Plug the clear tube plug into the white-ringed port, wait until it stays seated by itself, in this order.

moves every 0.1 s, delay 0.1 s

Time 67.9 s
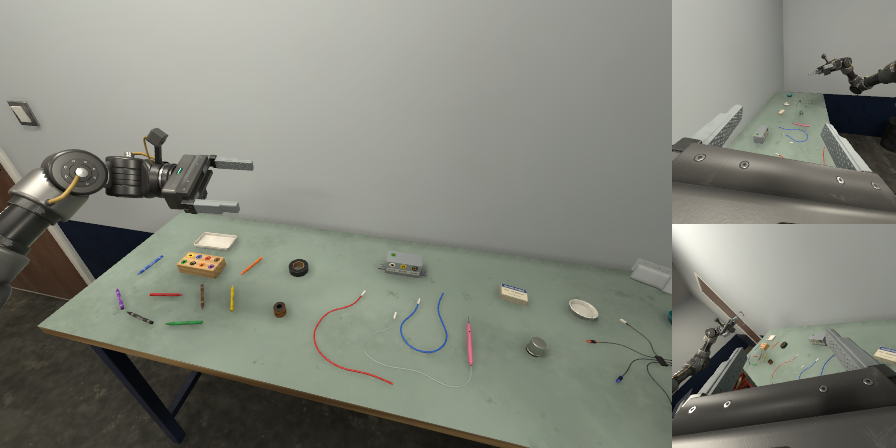C535 R604567320438507578573541554110e643604220 L455560370600507499497525403110e370571307

hold
R500502500 L500502500
R500507500e500508500 L500508500e500508500
R500515500e500516500 L500515500e500516500
R500523500e500523500 L500523500e500523500
R500527500e499525499 L500527500e500525499
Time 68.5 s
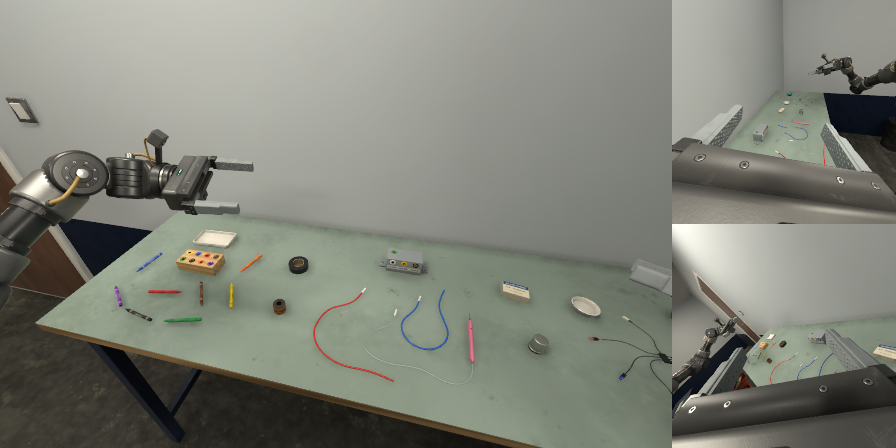C535 R604568320438507578573541554110e643604220 L455560370600507499497525403110e370570307

R500527500e498526498 L500528500e500525499
R500524500e499524499 L500524500e500523499
R500522500e500522500 L500521500e500522500
R500523500e500523500 L500522500e500523500
R500523500e500523500 L500523500e500523500
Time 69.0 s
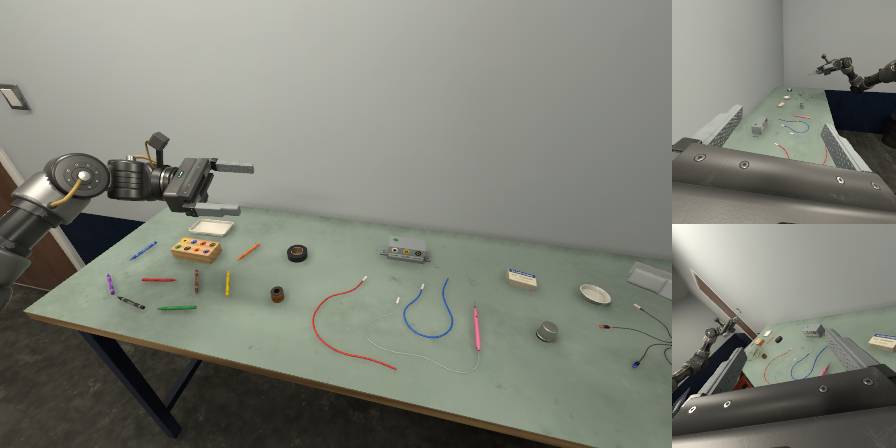C535 R604569320438507578573541554110e642604219 L455562370600507499497525403110e370571307

R500523500e500523500 L500523500e500523500
R500522500e500522500 L500522499e500523500
R500521500e500521500 L500521499e500522500
R500517499e501519501 L500518500e500520500
R500511499e503514502 L500512500e500515501
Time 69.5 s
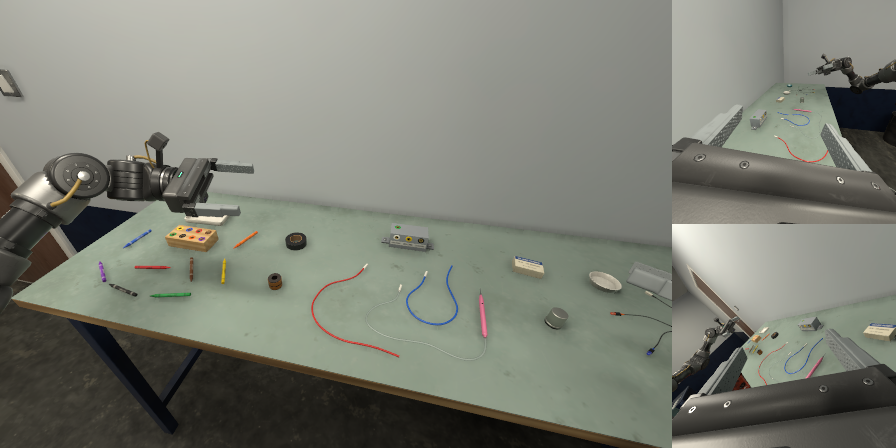C535 R604569320438507578573541554110e642605219 L455562370600507499497525403110e370571307

R500504500
hold
hold
hold
hold
